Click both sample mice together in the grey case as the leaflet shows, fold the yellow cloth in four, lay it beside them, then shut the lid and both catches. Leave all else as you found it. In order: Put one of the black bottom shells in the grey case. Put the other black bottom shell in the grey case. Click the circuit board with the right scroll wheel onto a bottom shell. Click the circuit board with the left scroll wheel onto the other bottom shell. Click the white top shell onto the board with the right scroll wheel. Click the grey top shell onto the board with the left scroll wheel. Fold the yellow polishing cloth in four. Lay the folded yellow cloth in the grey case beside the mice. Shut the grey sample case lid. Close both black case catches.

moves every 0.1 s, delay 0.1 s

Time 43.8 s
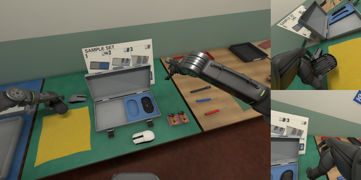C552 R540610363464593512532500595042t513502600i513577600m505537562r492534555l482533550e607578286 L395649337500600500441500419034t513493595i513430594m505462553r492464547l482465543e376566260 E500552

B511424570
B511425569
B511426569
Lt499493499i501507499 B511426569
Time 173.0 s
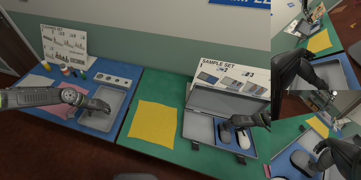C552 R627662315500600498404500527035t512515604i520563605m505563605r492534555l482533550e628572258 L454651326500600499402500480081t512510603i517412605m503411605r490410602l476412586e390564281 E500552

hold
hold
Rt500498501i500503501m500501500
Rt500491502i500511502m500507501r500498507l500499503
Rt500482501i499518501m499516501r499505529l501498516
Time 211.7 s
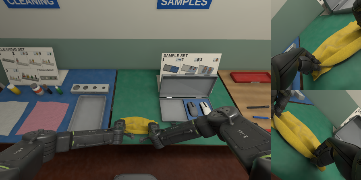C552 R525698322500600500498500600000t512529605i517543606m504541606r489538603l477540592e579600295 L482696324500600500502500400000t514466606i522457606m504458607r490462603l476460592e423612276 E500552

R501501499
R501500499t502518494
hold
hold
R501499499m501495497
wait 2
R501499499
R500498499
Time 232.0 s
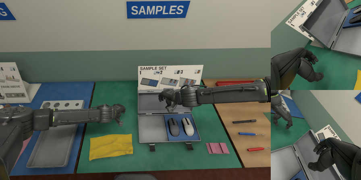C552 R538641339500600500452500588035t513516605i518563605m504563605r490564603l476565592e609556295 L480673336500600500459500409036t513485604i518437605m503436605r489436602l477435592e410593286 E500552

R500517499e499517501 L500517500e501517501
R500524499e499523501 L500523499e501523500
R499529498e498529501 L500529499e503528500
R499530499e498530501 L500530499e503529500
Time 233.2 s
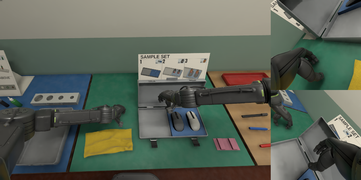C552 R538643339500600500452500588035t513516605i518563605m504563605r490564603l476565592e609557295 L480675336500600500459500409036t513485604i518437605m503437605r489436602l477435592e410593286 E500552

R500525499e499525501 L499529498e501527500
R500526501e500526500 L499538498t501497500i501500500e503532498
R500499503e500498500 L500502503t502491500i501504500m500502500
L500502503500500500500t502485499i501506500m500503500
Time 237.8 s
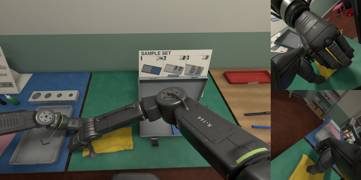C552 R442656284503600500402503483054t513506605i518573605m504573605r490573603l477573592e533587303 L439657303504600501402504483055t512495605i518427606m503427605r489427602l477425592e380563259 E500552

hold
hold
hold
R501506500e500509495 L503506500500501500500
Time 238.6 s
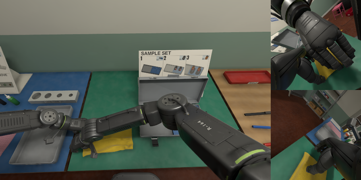C552 R443661285503600500401503485054t513506605i518573605m504573605r490573603l477573592e534592301 L440662304504600501401504484055t512495605i518427606m503427605r489427602l477425592e381566262 E500552

R501524500e501525481 L502522501
R501517499e500519485 L502516500
R502511499e500513489 L501510499
Re500507493
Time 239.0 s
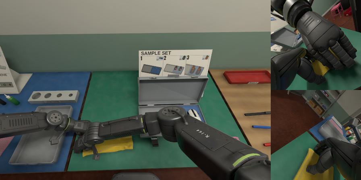C552 R443669285504600501401504486054t513506605i518573605m504573605r490573603l477573592e535601294 L440669305504600500401504486055t512495605i518427606m503427605r489427602l477425592e384571266 E500552

hold
hold
hold
R501502500 Lt501499500m500501500
Re500505496
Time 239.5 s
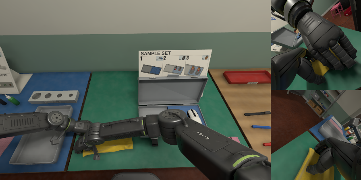C552 R442670286503600501401503486055t513506605i518573605m503573605r490573603l477573592e535603293 L440670305503600501401503486055t512495605i518427606m503427605r489427602l477425592e384572267 E500552

Rm500499501
hold
Lt501499500
hold
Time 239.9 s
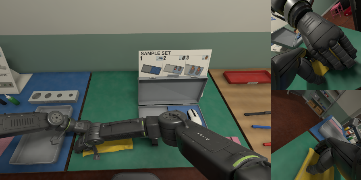C552 R442670286503600501401503486054t513506604i518572605m504573605r490573603l477573592e535604292 L440670305503600501401503486055t512495604i518427606m503427605r489427602l477425592e384572267 E500552

hold
R502502499t500505500i500495500m500495500r500496500l500495500 L502501499t500495500i500504500m500505500r500505500l500504500
R504502500e502505496 L503501499
R505502500t500505500r500496500e504507495 L504501500i500504500m500505500r500505500
R506502500t500505500i500495500m500495500r500495500l499496500e504508494 L504501500i500504500m500505500r500505500l500503500
R506502500t500504500i500495500r500495500l500495500e504507494 L505501500i500504500m500505500r500505500l500504500
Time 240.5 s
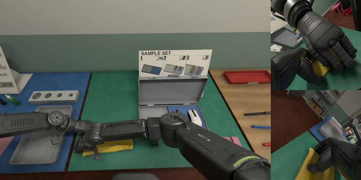C552 R443669286503600501401503486048t513510605i518570605m504572605r490569603l477567592e537605291 L441669305504600501401504486053t512496604i518431606m503430605r489432602l477429592e384572267 E500552

R506502500t500504500m500495500r500495500l500495500e503507494 L505501499i500505500m500505500r500505500l500504500
R506502500t500504500i500495500m500495500r500494500l500495500e503506494 L505501499t500499500i500505500m500505500r500505500l500504500
R506502500t500504500m500495500r500494500l500495500e503506494 L505501499i500506500m500505500r500505500l500504500
R506502500t500504500m500495500r500494500l500495500e503506494 L505501500i500506500m500505500r500505500l500504500
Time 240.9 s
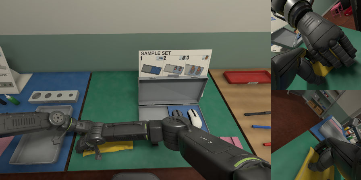C552 R444669286503600501401503486041t513515605i518570605m504567605r490562603l477561592e538608289 L442669306504600501401504486048t512496604i518436606m503435605r489438602l477434592e384572268 E500552

R506502500t500504500i500495500m500495500r500494500l500495500e503507494 L505501499i500506499m500505500r500505500l500504500
R506502500t500504500m500495500r500494500l500495500e503507494 L504501499i500506499m500505500r500505500l500504500
R506502500500500499500t500504500i500495500m500495500r500494500l500495500e503506494 L504501499i500506499m500504500r500505500l500504500
R506502500t500504500m500495500r500494499l500495500 L504501500i500504500m500504500r500505500l500505500
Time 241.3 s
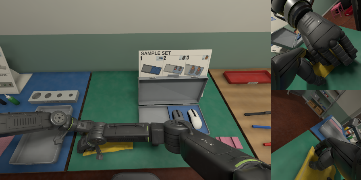C552 R445669286503600500401503486034t512519604i518570605m504561605r490555603l477555592e540610287 L443669306504600501401504486044t512497604i518442605m503440605r489444602l477439592e385572268 E500552

R506502500t500504500i499500500m500495500r500494499l500495500 L504501500i500504500m500504500r500505500l500505500
R506502500t500504500m500495500r500494500l500495500 L504501499i500504500m500504500r500505500l500505500
Rt500504500m500495500l500495500 L504501499i500504500m500504500r500505500l500506500
R505502500t500503500i500500499m500495500r500495500l500495500 L504501499i500504500m500504500r500505500l500506500
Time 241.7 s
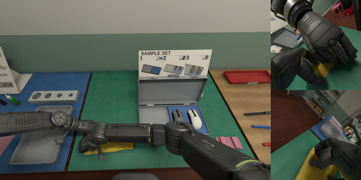C552 R447670286503600500401503486027t512525604i518573605m504555605r490549602l477549592e541611286 L444670306504600501401504486039t512497604i518446605m503444605r489450602l476445592e385572269 E500552

R505502500t500503500i500499500m500495500r500494500l500495500 L504501500i500504500m500504500r500505500l500506500
Rt500504500i500499500m500495500r500494499l500495500 Li500504500r500506500l501506500
Rm500495500r500494499l500494500 L502501499i500504500m500504500r500506500l501506500
Rt500503500m500494499r500494499 Li500504500m500503501r500506500l500506500
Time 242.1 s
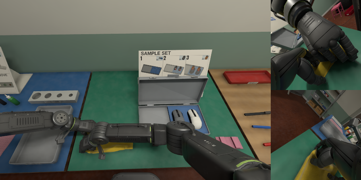C552 R448670286503600501401503486021t512529604i518574605m504550606r489544603l476543592e542611287 L445670306504600501401504486034t512496604i518451605m503448604r489456603l477453592e385572270 E500552

Rt500504500i500499500m500494499 Li500505500m500504501l500506500
Rt500504500m500494499 Li500505500m500504500l500505499
Rt500505500m500494500 Li499506500m500505500
Rt500500499m500493499 Li499507499m500505500
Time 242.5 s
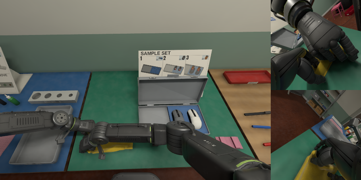C552 R447669286503600501401503486018t512530605i518573605m503547606r489539602l476540592e541611287 L446669306504600501401504486029t513495604i518454606m503452605r489461602l477459592e385572270 E500552

Rt500500499m500493499 Li500502499m500505500
Rm500492498 Li500501499m500505500
Rt501507498i500497500m500497498r500513500l499508500 Lt500488500i500504499m500501500
Rt501513496i500494500m501496497l500514500 Lt501481499i499506498m500502499
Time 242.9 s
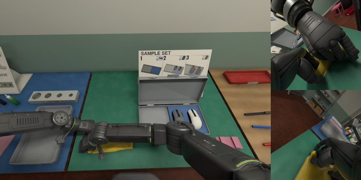C552 R447669286503600501401503486018t512528605i518573605m503544607r489539602l476540592e541611287 L446669306504600501401504486024t513494604i518459605m503457605r489461602l477460591e385572270 E500552

Rt502518494i500492500m501495497 Lt501476497i499509496m500504498
Rt502517494i500493500 Lt501480496i499509496m500506498
Rt502514495l501503500 Lt501484496m500506499
hold
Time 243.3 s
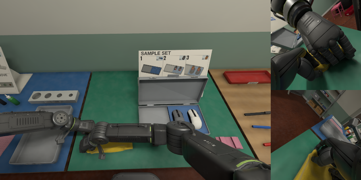C552 R448669286503600501401503486009t513535603i517566605m503545606r489552602l476553592e542611287 L445670306504600501401504486003t513478604i517464603m503461603r489461602l477460591e385572270 E500552

Rt502513496i500498500m500493497 Lt501487497
Rm500492497r500499500l500499500 Lt501486496m501503499
Ri500499500
Rt501513495i500498500m501491497r500498500l500498500 Lm501504499
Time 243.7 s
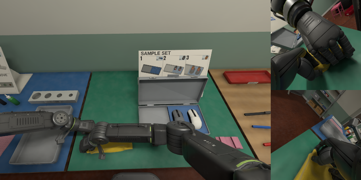C552 R448669286503600501401503486006t513536603i517564605m502545606r489551602l477553592e542611287 L445670306504600501401504486002t513477604i517464603m504462604r489461602l477460591e385572270 E500552

hold
Rt501514495
Ri500499500m502491497r500499500l500499500
Rl500499500 L501500499
R501502500t501515494i500498499m501490496r500499500l500498500
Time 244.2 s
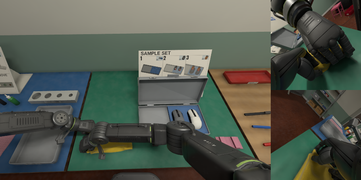C552 R448669286503600501401503486005t513536604i517562605m503545607r489550602l477552592e542611287 L445670306504600501401504486001t513477604i517464603m504463604r489461602l477460591e385572270 E500552

Rr500499500 Lt501486497
Rm500489496 L500499499
R501502499i500499500r500499500
Lt501486496
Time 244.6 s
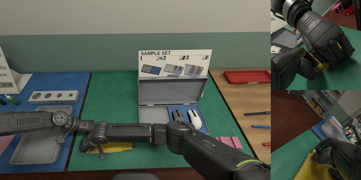C552 R448669287503600501401503486004t513537604i517561604m502545607r489549602l477550592e542611287 L445669306504600501401504486001t513477604i517463604m504463604r489461602l477460591e385572270 E500552

Lt501486496
Rr500499500
Rt501516494i500499500
Rl500499500
Ri500498500m502489495
Rt501516494r500499500
Rl500499500
Rt501517494
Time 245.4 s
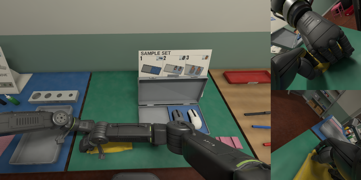C552 R448669287503600501401503486003t514537605i517561605m503545608r489547602l477549592e542611287 L445669306504600501401504486001t513476604i517463604m504463604r489461602l477460591e385572270 E500552

hold
Ri500498500
Rr500499500
Ri500497499l500499500
R501502499
R501501499
hold
R501500498
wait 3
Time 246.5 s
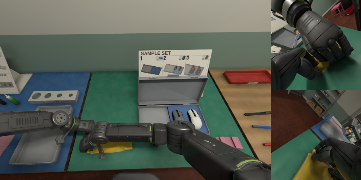C552 R448669286504600501401504486002t514538605i517560604m503545608r489546602l477547592e542611287 L445669306504600501401504486001t513476604i517463604m504463604r489461602l477460591e385572269 E500552

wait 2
R501499499 L501499499
hold
R501498499 L501498499
L501497499
R501497499 L501496499
R501497499 L501496499
R501495499 L501495499
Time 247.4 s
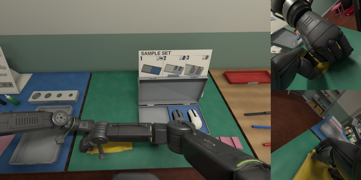C552 R448668286504600501401504486002t514539605i517560604m503546609r489546602l477547592e542611287 L446669306504600501401504486001t513476604i517463604m504463605r489461602l477460591e385571269 E500552

R501494499 L501494499
R501493499 L501492499
R501492499 L501491499
R500490499 L501490499
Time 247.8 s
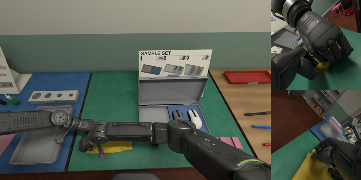C552 R448667286504600501401504486001t514539605i517560604m503546609r489546602l477547592e543610287 L446667306504600501401504486001t513476604i517463604m504463605r489461602l477460591e385570269 E500552

R501490499 L501491499
R501493499 L501493499
hold
hold
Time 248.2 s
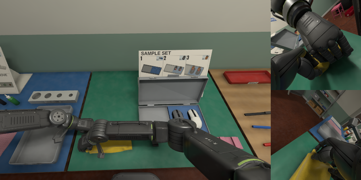C552 R448664286504600501401504486001t514539605i517560604m503546609r489546602l477547592e543610288 L446664306504600501401504486000t513476604i517463604m504463605r489461602l477460591e384568268 E500552

hold
hold
hold
R500499498
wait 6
R501488499500502502500 L501487499500501502500
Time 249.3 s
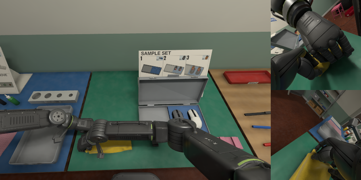C552 R448663286504600501401504486001t514539605i517560604m503546609r489546602l477547592e543610288 L446664306504600501401504486000t513476604i517463604m504463605r489461602l477460591e384568268 E500552

R502476499500503504500 L501475499500502504500
R502461499 L501459499
R502452499 L502451499500502502500
R501445499e499483518 L502445499
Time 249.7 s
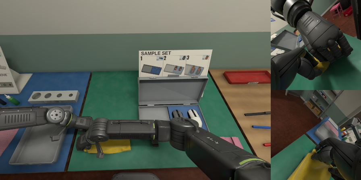C552 R448657286500600500401500488001t514539605i517560604m503546609r489546602l477547592e545609289 L445657305501600501401501488000t513476604i517463604m504463605r489461602l477460591e383563267 E500552

R500444499e497473525 L501444499
R500443499e496463531 L501443499
R501443499499501500500e496457532 L501443499499501500500
R503444499e497452532 L503443499
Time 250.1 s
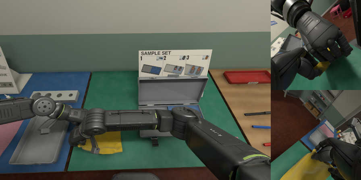C552 R448638286500600501401500488001t514539605i517560604m503546609r489546602l477547592e545601297 L446638306500600501401501488000t513476604i517463604m504463605r489461602l477460591e379556259 E500552

R505444501e499448530 L506443500
R512447504500501500500e506451526 L513446504500501500500
R521451508e516459520 L522451508500502500500
R533462514500501500500 L533461514
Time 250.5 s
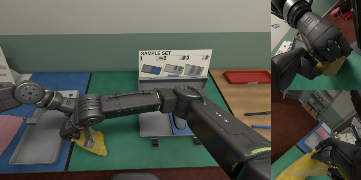C552 R449618287500600500401500490001t514539605i517560604m503546609r489546602l477547592e545584308 L447619306500600501401500489000t513476604i517463604m504463605r489461602l477460591e377552253 E500552

R542472518 L543471518
R548484521499501500500 L549483521
R550492522 L552491522500501500500
R551497522500501499500 L552496522
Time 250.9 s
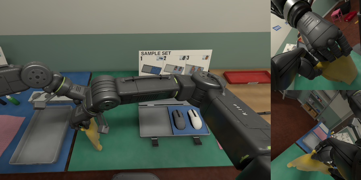C552 R462607293499600500400499491001t514539605i517560604m503546609r489546602l477547592e557577312 L460608313500600500400500491000t513476604i517463604m504463605r489461602l477460591e381547266 E500552

R551499522500501499500 L552498522
R551500522 L552499522501501499500
R551500523 L553500522e543495545
R552500523500501499500 L553499522501501499500e545494541
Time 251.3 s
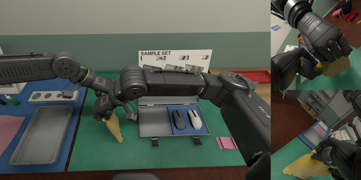C552 R479607302499600500400499492001t514539605i517560604m503546609r489546602l477547592e575576309 L477607321500600500400500492000t513476604i517463604m504463605r489461602l477460591e392545284 E500552

R551500522 L552500522
R548500521 L548500521501501500500
R543500519500501500500 L544500519
R535500515 L535500515
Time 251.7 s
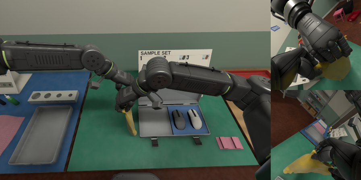C552 R496606310500600500400500493001t514539605i517560604m503546609r489546602l477547592e591574304 L494606329500600500400500493000t513476604i517463604m504463605r489461602l477460591e407542298 E500552

R526501511 L526501511
R515500506 L515501506
L506500503500500499500
L501500500
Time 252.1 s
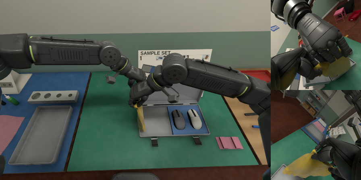C552 R505607315499600500400499493001t514539605i517560604m503546609r489546602l477547592e599573299 L504607334500600500400500494000t513476604i517463604m504463605r489461602l477460591e416544303 E500552

hold
hold
hold
hold
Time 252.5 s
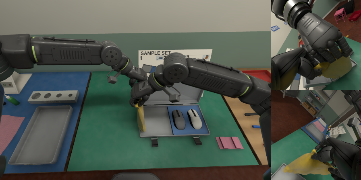C552 R506607316500600500400500493001t514539605i517560604m503546609r489546602l477547592e600573299 L505607335500600500400500494000t513476604i517463604m504463605r489461602l477460591e417544304 E500552

L499499499
hold
hold
hold
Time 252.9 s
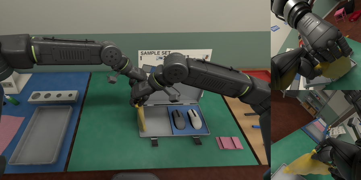C552 R506607316500600500400500493001t514539605i517560604m503546609r489546602l477547592e599573299 L505607335500600500400500494000t513476604i517463604m504463605r489461602l477460591e417544304 E500552

hold
hold
hold
hold
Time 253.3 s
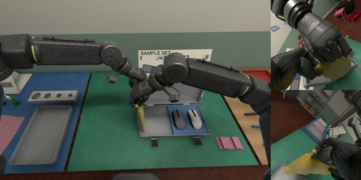C552 R506607316500600500400500493001t514539605i517560604m503546609r489546602l477547592e599573299 L505607335500600500400500494000t513476604i517463604m504463605r489461602l477460591e417544304 E500552

hold
hold
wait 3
R514510499 L514510500e515502507
R529520499 L530520501
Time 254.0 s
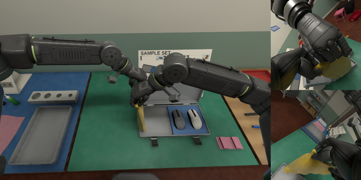C552 R506607316500600500400500493001t514539605i517560604m503546609r489546602l477547592e600573299 L505607335500600500400500494000t513476604i517463604m504463605r489461602l477460591e417544304 E500552

R546528500500501502500 L547528502500500502500
R556530500500501503500 L557530501501500504500
R561532500500500504500 L561532501501500504500e565517515
R561533500500500503500 L561533500501500504500e568520511
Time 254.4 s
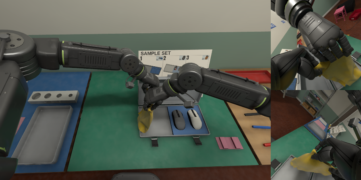C552 R521617316497600500400497494001t514539605i517560604m503546609r489546602l477547592e610575289 L520617336497600500400497494000t513476604i517463604m504463605r489461602l477460591e430548309 E500552

R558535501 L558534500e566525504
R554536501 L555536500
R549538501500500498500 L550538501501500498500e551545493
R544539500500500497500 L544539501501500497500e544555488
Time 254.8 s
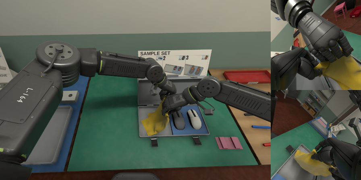C552 R541630318495600500400495494001t514539605i517560604m503546609r489546602l477547592e620575275 L540629337494600499400494494000t513476604i517463604m504463605r489461602l477460591e452556312 E500552

R535539500500500496500 L535539500501500495500e533557484
R525537499500500495500 L525538500502499494500e524554482
R509535499500500494500 L509536499502499494500e509549483
R494533498500500493500 L493534499501499494500e494545484
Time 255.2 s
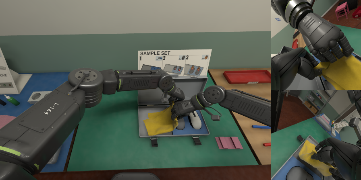C552 R553643318499600500400499494001t514539605i517560604m503546609r489546602l477547592e622576269 L552642338499600500400499494000t513476604i517463604m504463605r489461602l477460591e465574308 E500552

R476530498501500491500 L475532499501500492500
R461529498501500490500e477520527 L461531498501500490500
R451528498501500490500 L451529498501500489500
R446527498501500490500 L447528498501500490500
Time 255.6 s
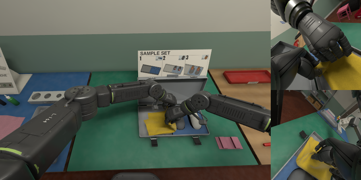C552 R546654318509600500401509494001t514539605i517560604m503546609r489546602l477547592e617581274 L544654338509600501401509494000t513476604i517463604m504463605r489461602l477460591e458588304 E500552

R445525497501500491500 L446527498500500491500
R446523497501500491500 L448525497500500492500
R453518497501501493500 L454520497500500493500
R461513497501501495500 L462515498e473512485
